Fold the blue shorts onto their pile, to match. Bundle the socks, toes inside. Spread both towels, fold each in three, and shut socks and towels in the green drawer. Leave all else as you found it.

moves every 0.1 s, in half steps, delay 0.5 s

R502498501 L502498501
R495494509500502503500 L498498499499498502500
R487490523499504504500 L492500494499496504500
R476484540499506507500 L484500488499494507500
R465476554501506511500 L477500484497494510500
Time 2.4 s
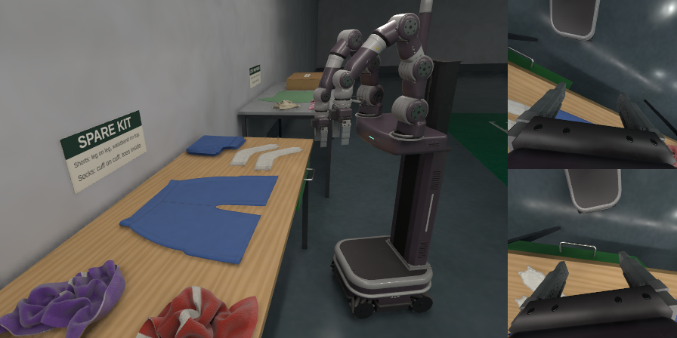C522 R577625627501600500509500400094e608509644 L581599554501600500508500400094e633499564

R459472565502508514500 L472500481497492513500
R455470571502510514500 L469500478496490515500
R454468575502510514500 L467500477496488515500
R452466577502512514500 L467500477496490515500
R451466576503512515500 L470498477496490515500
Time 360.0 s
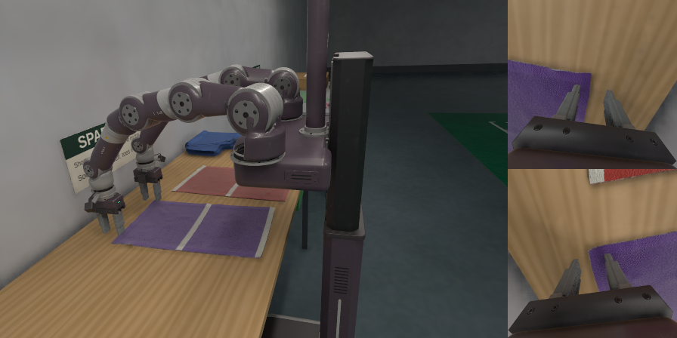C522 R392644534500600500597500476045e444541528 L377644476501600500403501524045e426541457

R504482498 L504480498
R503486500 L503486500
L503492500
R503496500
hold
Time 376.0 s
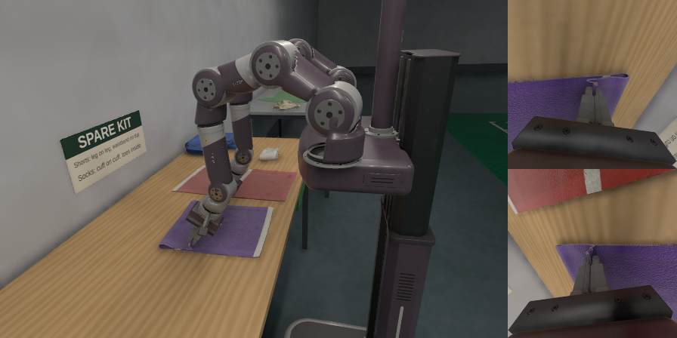C522 R456645519447585504582552477004e494528516 L446645459451585521417448518004e476527446

R510500500500500503500 L509500495
hold
L504500498499500502500
hold
L501498498
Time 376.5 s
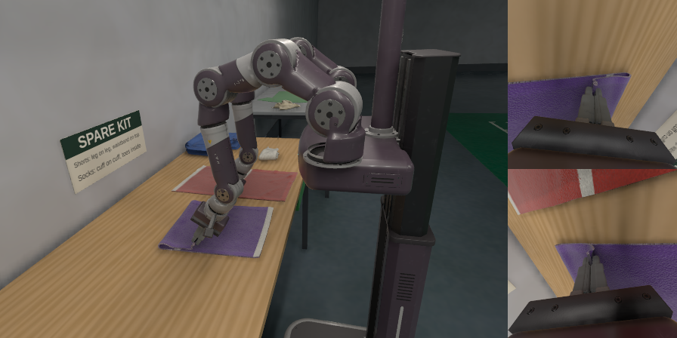C522 R460644519445583504580555477004e495528516 L450644458449583522418446517004e477527446

R502500501502502501510 L500498497500500500510
R507498501500502500505 L504496495500500500505
R511496499500500500508 L508494496498500499514
R514494498500500497500 L514494495497500498500
R518494496501500496508 L517492495498500496520
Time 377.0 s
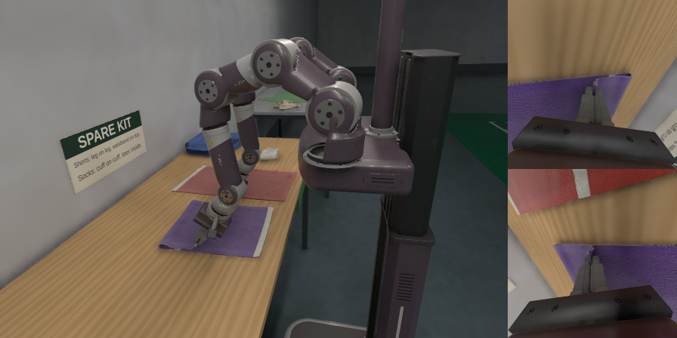C522 R460644519444583504580555477004e495528516 L451645458449583522418445517004e477528446

R521494496499500494500 L522492494498500496500
R524494496499500494503 L523494493498500493503
R524492496499500492500 L522494494496500492500
R522490494499500492500 L521492496496500492500
R522492494499500492500 L522492497496500492500
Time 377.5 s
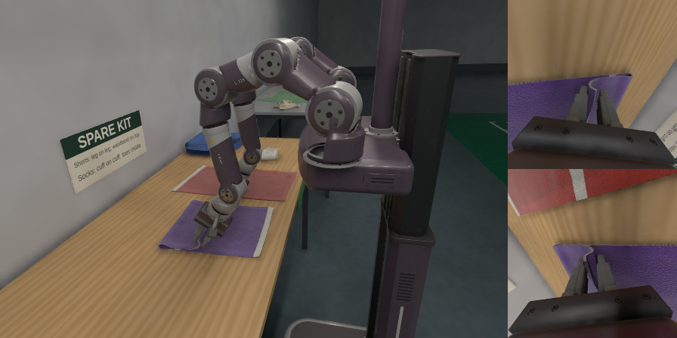C522 R463644519445584504581554476030e495527516 L453644457450584522418446518030e478526446

R519492495499500492503 L520492498499500492503
R517494495499500492500 L515494497498500493500
R512494497499500494500 L511494496498500496500
hold
hold
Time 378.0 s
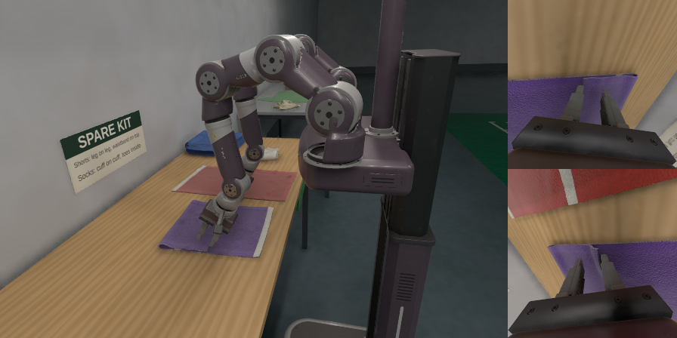C522 R468642517451587504584548476033e496523515 L458642456456588519414452519033e479522447

L503498500
hold
R503498500500500500503 L504498501500500497503
R512494497499498494500 L514494498498500493500
R525488494499498489504 L524488496496500489503
